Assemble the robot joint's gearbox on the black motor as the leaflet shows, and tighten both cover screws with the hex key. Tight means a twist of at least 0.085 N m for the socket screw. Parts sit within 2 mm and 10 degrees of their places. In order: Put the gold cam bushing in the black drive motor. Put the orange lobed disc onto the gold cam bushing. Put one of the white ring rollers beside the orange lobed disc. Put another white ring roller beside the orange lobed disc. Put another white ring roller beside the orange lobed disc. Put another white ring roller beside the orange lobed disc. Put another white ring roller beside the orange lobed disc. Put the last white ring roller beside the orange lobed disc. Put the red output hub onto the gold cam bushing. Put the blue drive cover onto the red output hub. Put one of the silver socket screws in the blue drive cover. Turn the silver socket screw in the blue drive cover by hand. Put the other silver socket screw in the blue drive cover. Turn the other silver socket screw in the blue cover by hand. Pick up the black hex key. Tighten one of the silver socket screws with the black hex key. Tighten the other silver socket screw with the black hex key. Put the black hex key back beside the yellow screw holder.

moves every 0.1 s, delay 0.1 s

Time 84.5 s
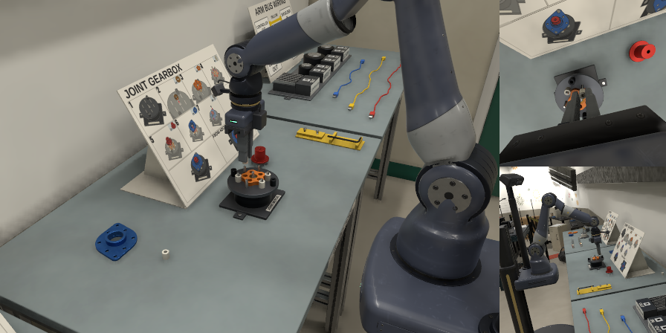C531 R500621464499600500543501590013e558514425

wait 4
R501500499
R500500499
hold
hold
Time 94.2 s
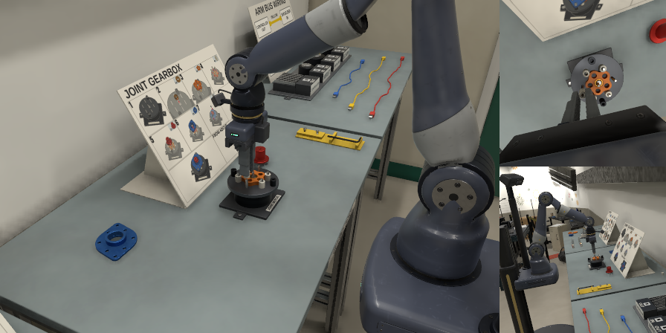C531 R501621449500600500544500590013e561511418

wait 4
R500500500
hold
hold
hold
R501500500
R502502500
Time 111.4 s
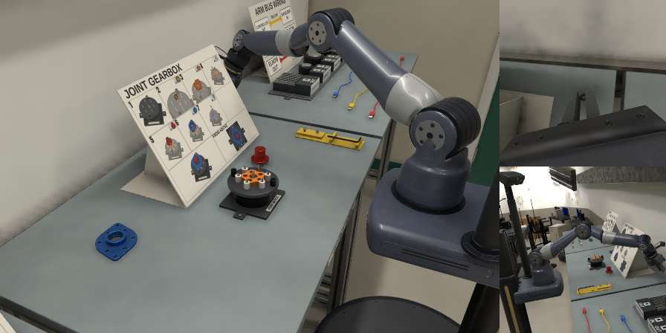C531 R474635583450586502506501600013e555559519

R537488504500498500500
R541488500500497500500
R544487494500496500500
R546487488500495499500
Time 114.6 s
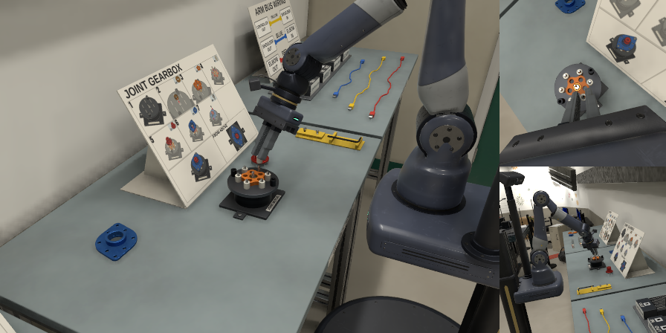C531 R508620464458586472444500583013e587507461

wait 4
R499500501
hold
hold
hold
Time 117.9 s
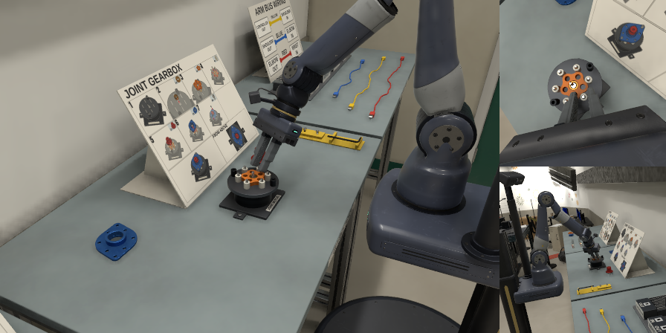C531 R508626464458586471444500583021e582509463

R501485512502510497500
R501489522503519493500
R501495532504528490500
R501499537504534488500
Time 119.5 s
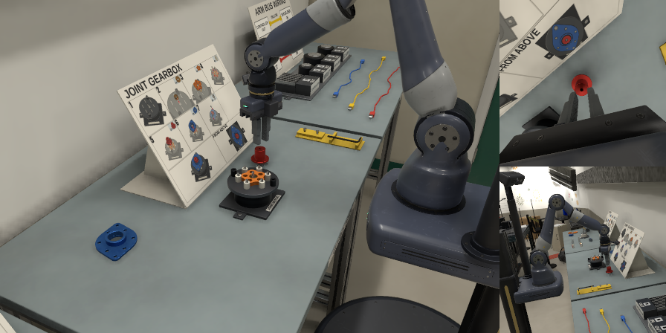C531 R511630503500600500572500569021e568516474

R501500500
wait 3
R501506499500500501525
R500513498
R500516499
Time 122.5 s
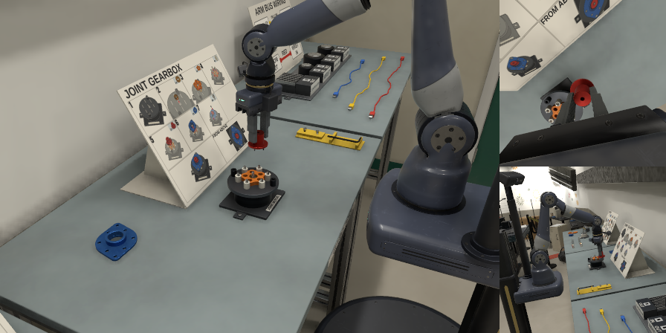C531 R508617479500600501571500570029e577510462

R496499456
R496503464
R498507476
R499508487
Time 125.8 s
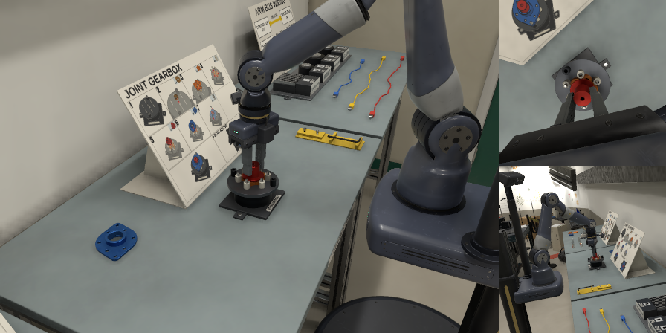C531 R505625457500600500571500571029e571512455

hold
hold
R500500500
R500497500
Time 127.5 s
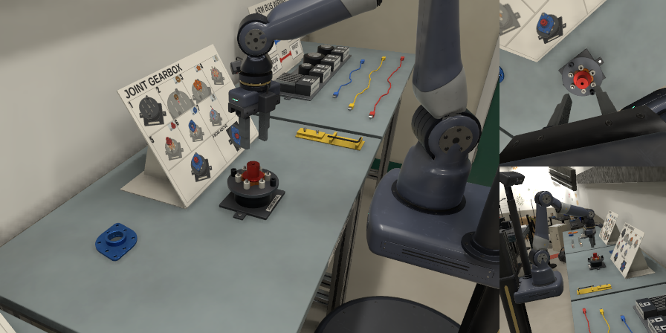C531 R505607457500600500571500571046e580509455

hold
B499507500
B498520500
B497534499
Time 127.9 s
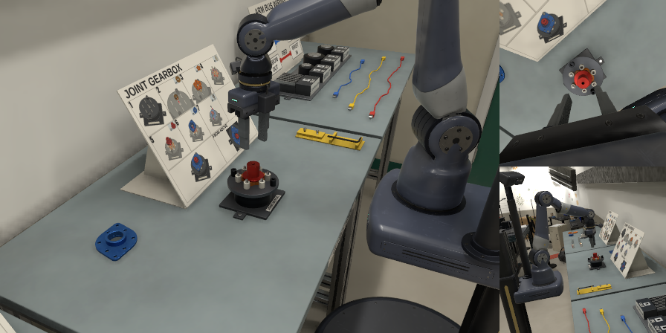C531 R505607456500600500571500571046e580509454

B496544499
B496552500
B495558500
B495561499
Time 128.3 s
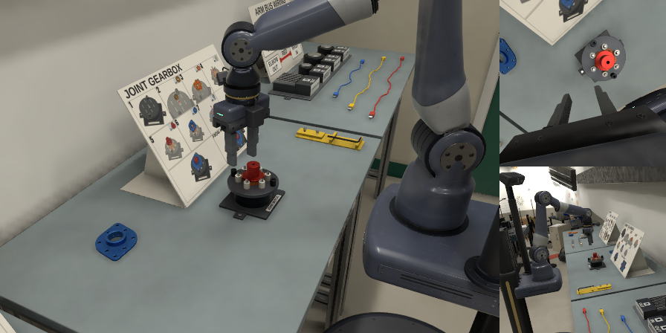C531 R497607436500600500571500571046e573509437

B495560499
B495555499
B496548499
B497538499
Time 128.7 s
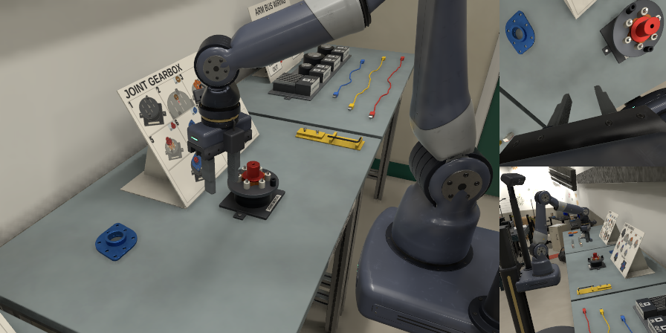C531 R487607410500600500571500570046e562509408

B498524500
B499510500
hold
hold
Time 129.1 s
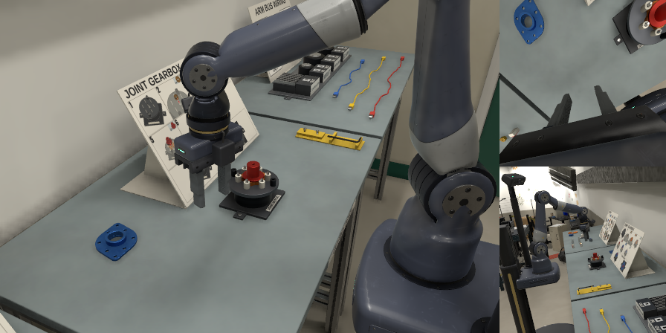C531 R485607405500600500571500570046e560509402

hold
hold
hold
hold
R493503503500500500510
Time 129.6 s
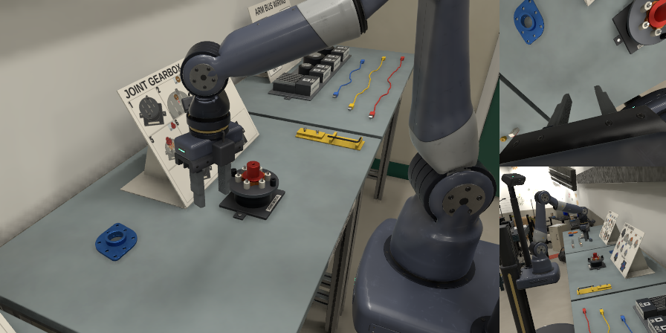C531 R485607405500600500571500570046e560509402

R484507505
R473512508
R463516511
R457519513
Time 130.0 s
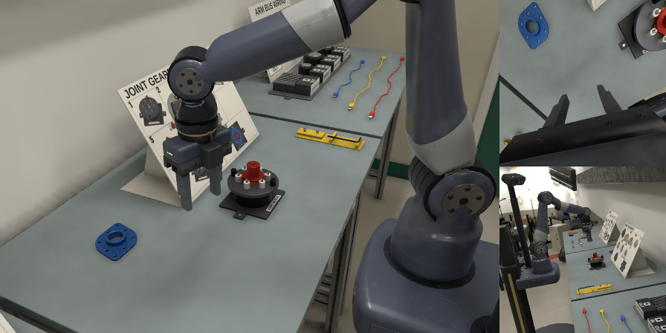C531 R478610407500600500571500570056e553511403

R454521514
R453522514500501501500
R453524514
R454524514
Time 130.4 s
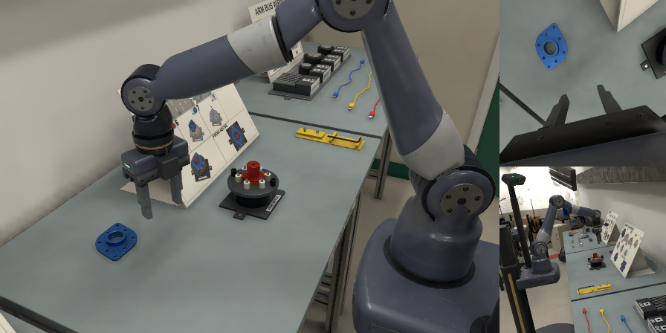C531 R458620413500600500571500570056e534522406

R456525513
R463523511
R470521509
R482516505
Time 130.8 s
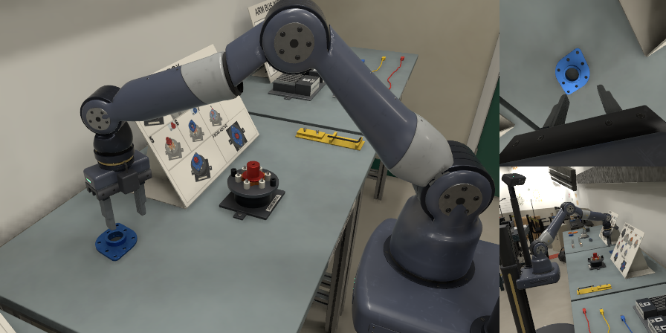C531 R439631418500600500572500570056e517538410

R491512503
R497506502
hold
hold
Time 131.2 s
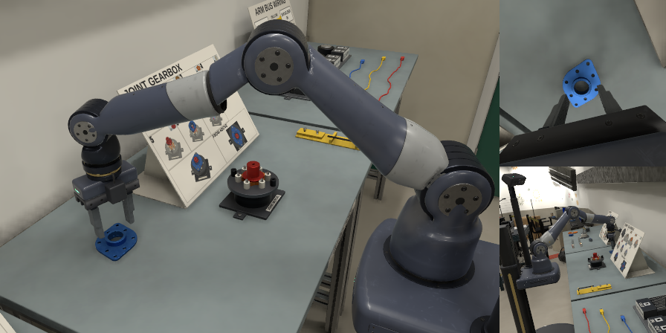C531 R434637420500600500572500570056e512545411

hold
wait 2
R501498500
hold
hold
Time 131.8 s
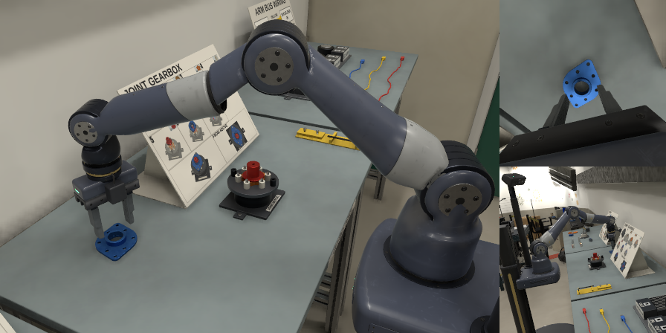C531 R434636420500600500572500570056e512545411

R502499500
hold
R501499500
R500504501
R499508501500501499500
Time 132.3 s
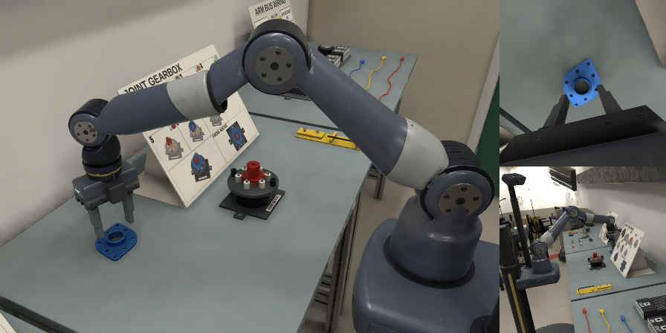C531 R434636420500600500572500570056e512545411

R500510501
R501511501
R501510501
R501507500
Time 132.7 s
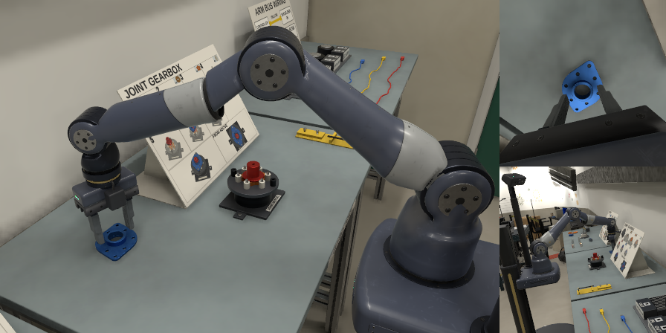C531 R433641420501600500572500569056e510548411

R501503500
hold
hold
hold
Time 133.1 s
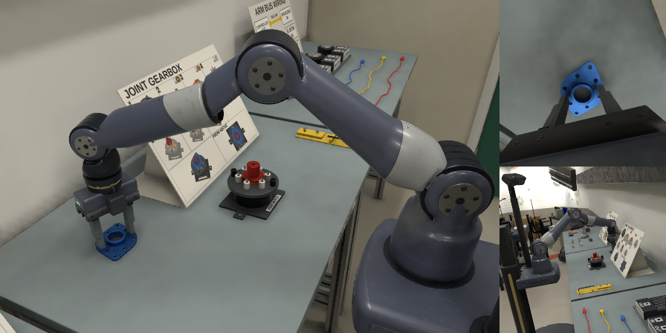C531 R433643420501600500572500569056e510549411

R501499500500500500476
hold
hold
hold
hold
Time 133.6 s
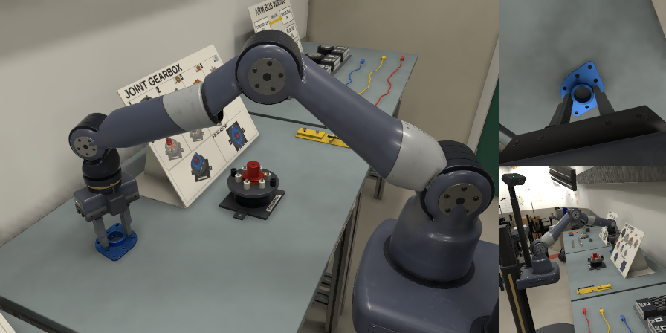C531 R433643420501600500572499569041e510549411

hold
R502494501
R503487501500499501500
R510477502500496501500
R522470504500493501500
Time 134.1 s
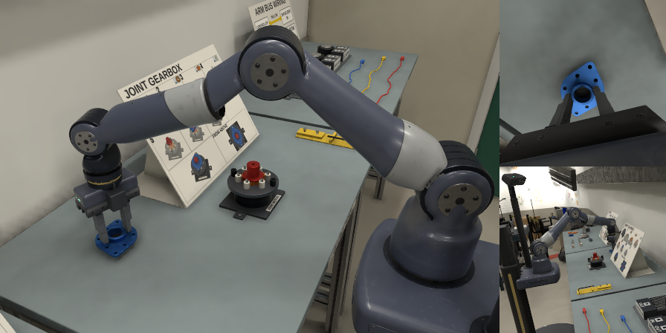C531 R434640420500600500571500570041e511547411

R533467507500490500500
R541468509501488500500
R546473512501486500500
R548476515501484501500
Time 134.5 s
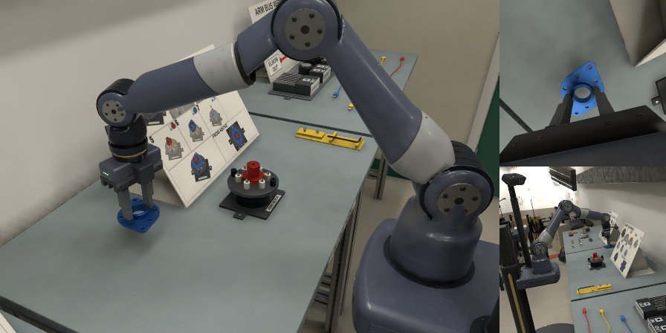C531 R449626423499600501559500581041e523532411

R548479517501483501500
R548481519501482500500
R548483522500481500500
R547484525500481501500
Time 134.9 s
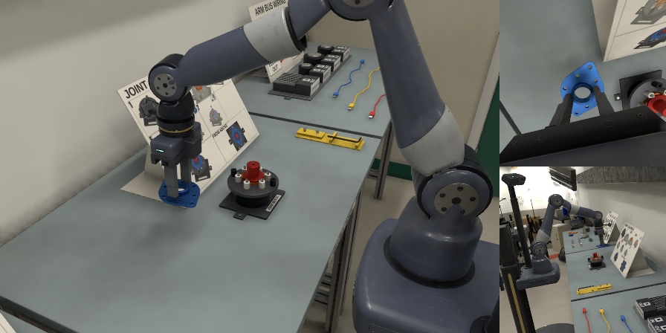C531 R470618430497600501536500593041e541518412

R545487527501483501500
R544489529501484501500
R544491533500484501500
R542494534500485500500
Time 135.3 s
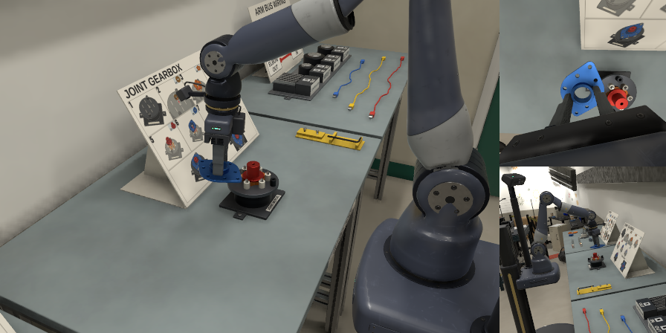C531 R491612444494600500507501600041e561509414

R537499533501487500500
R530505529501491500500
R521508522500494500500
R512510513500496500500
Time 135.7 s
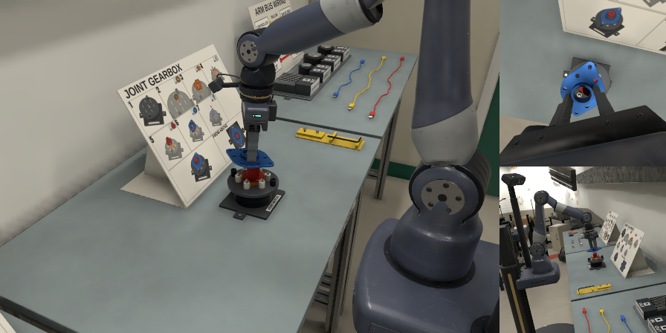C531 R504613455493600499493500600041e566508415

R505509505
hold
hold
hold
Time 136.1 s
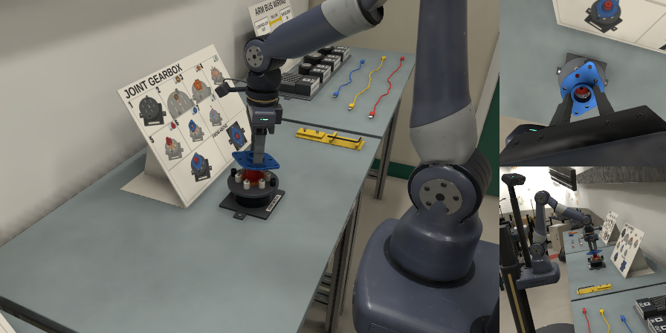C531 R506616457493600499491500600041e566509417

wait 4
R500500500
hold
hold
hold
R500500500
R498502499500499500500
R497503499
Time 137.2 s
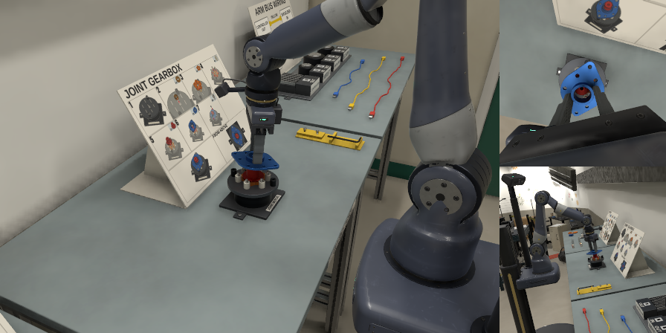C531 R506616457493600499491500600041e566509417

R499504500
R500504500
R501505500500500498500
R500505500501500497500
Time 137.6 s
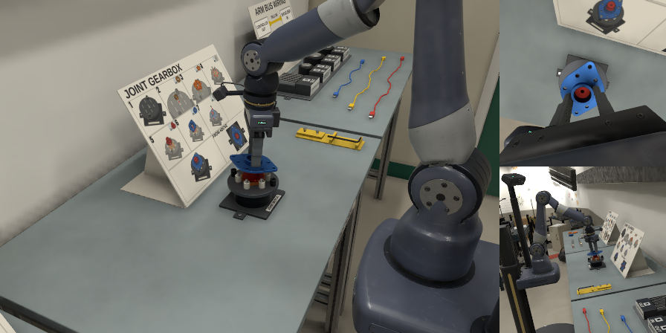C531 R505618457493600499490500599041e564509418

R500504500501500497500
R500504500500500497500
R500505500500500497500
R501505500
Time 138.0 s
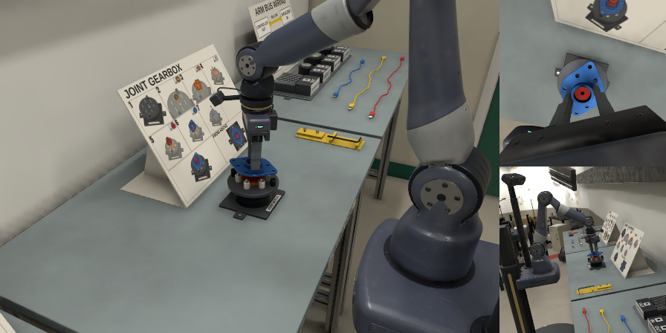C531 R505620457498600500490500599041e562510419

R501504500
R501504500
R500505500
R500505500
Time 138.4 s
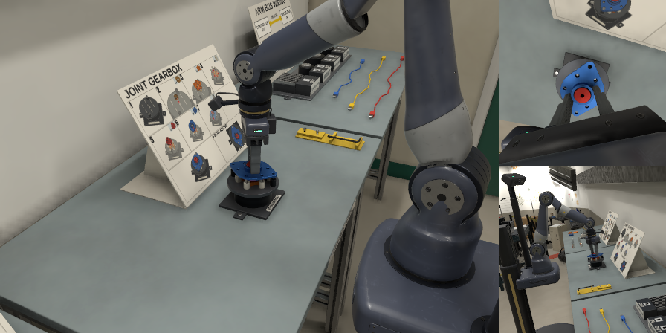C531 R505623457499600500490500599041e560511420

R501504500
R501503500
hold
hold
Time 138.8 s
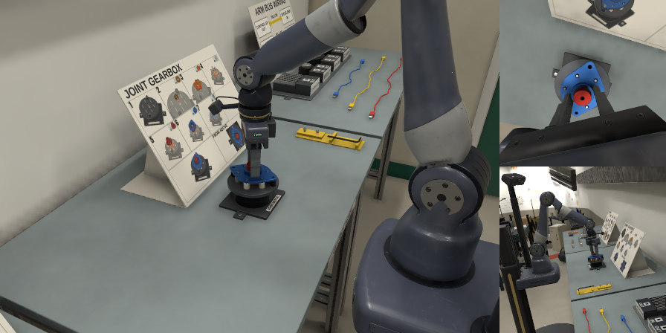C531 R505625457499600500490500599041e559511421

R500500500500500500515
hold
hold
R501500500
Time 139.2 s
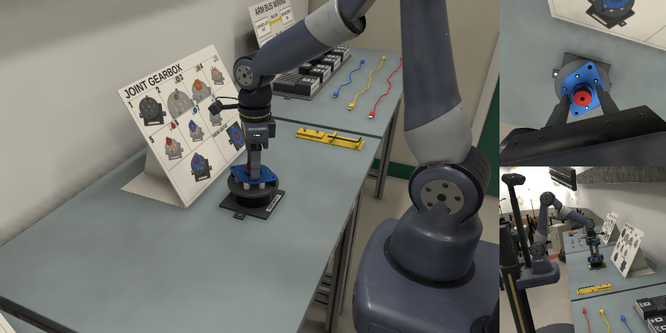C531 R505625457500600500490500599056e559512421

hold
hold
R500495500
R500488500
R502483501
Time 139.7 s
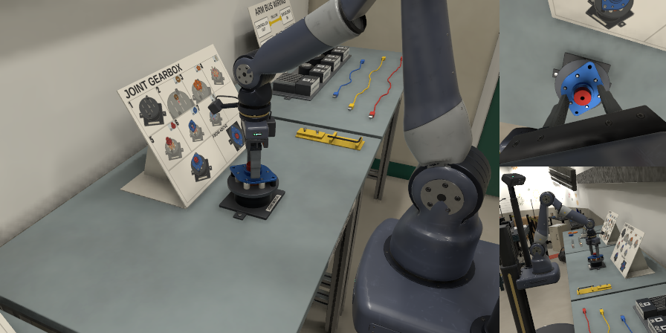C531 R505623457499600500490500599056e559511420

R503481503500501500500
R507483512500502500500
R514488523500504500500
R521493534500506500500
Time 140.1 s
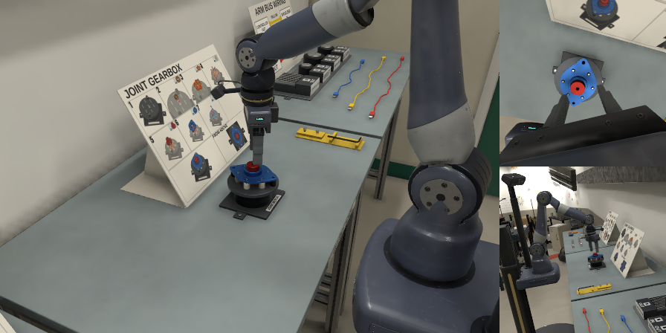C531 R507616461499600500492500600056e563510419

R525498541500508500500
R526502545500510499500
R527505546500511499500
R528506546501512500500
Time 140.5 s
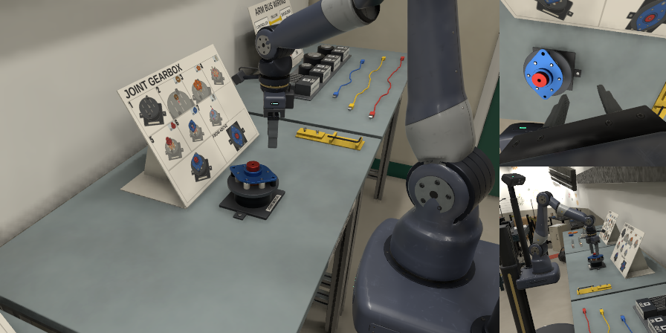C531 R519616481500600499507501600056e565511427

R528507545501513500500
R527508544501513500500
R526509545500513499500
R527510545500513499500
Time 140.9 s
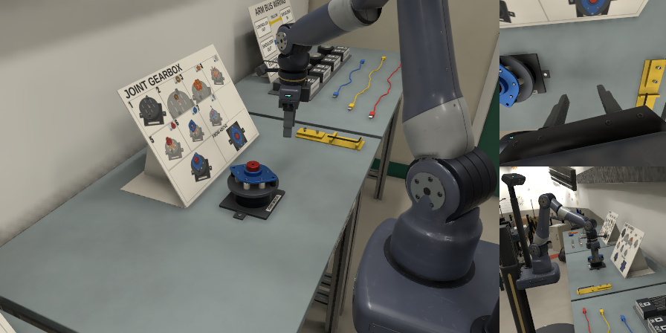C531 R530619498499600500524500597056e566514435

R527511544501513500500
R526511544501513500500
R526512544501512500500
R526514544501511500500
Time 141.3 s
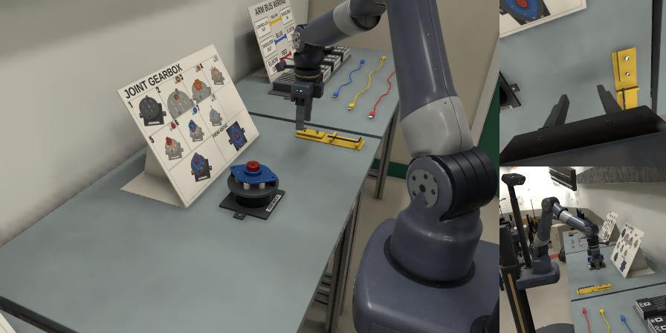C531 R541624517500600500543501590056e568520448

R526515543500511500500
R523514538500509499500
R519514532501506499500
R513513522501504500500
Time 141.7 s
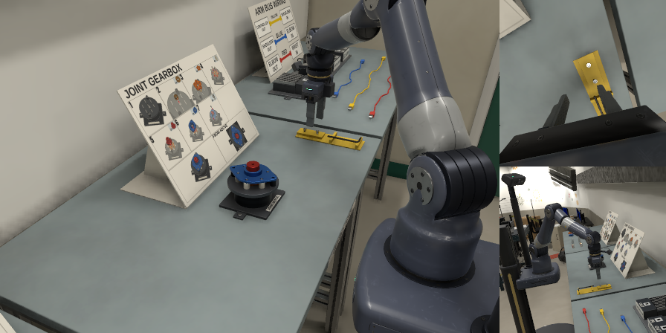C531 R552631535500600499556501583056e571530462

R508511513
R504507506501501500500
R502502502
hold
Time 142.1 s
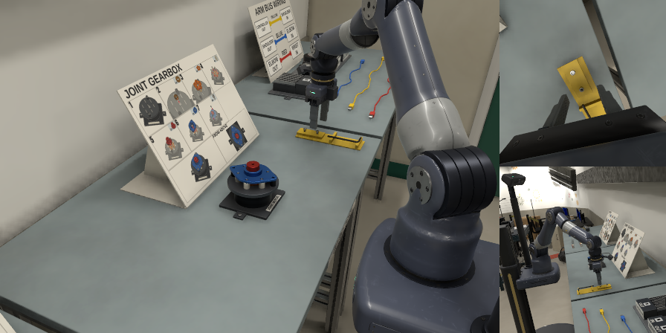C531 R556635541500600500558500581056e572535468

hold
hold
hold
R500499498
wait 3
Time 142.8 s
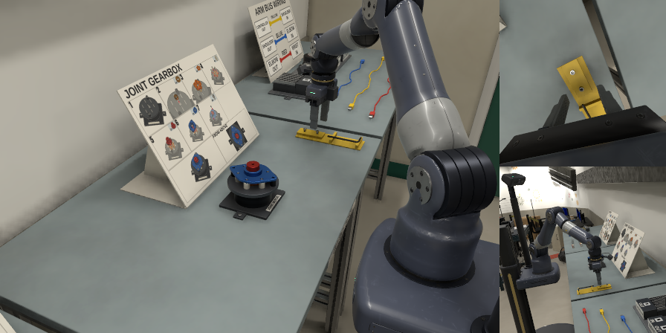C531 R556635540500600500558500581056e572535468

R499503499500501500466
R498508499
R498511498
R499512499
R500510499
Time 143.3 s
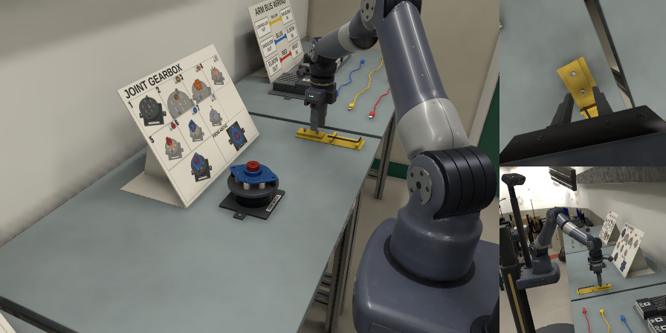C531 R555638540500600500559500581034e572536469

R500507499
R500503499
hold
hold
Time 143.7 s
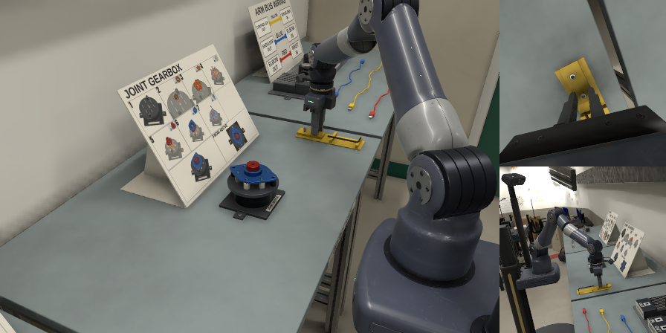C531 R555641540500600500559500581022e571538470

R501500500500500500478
hold
hold
R500499499
hold
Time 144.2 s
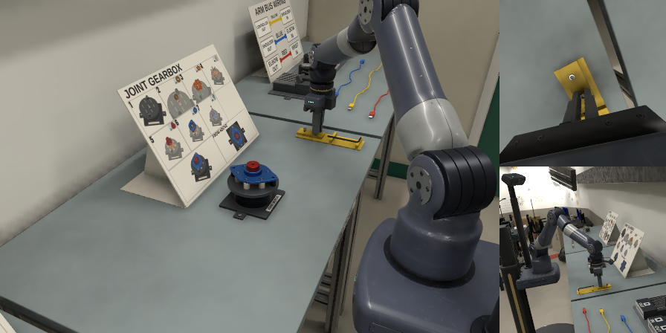C531 R555642540500600500559500581009e571538470

hold
R500498499
R500491499
R500484498500499500500
R497479491500494500500
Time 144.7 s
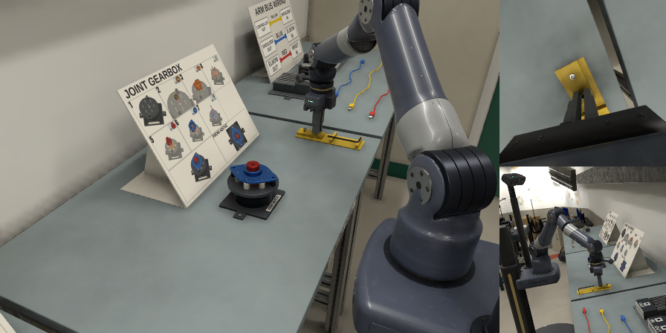C531 R555640540500600500559500581008e571537469

R493478482500488500500
R487479469500479500500
R483480459499470500500
R481482453499464500500
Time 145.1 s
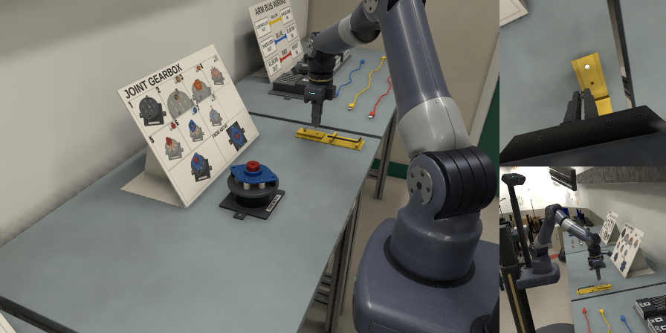C531 R552631533500600500542500591008e571530462

R479485450500459500500
R479487450500455500500
R479488450499452500500
R479489450499451500500
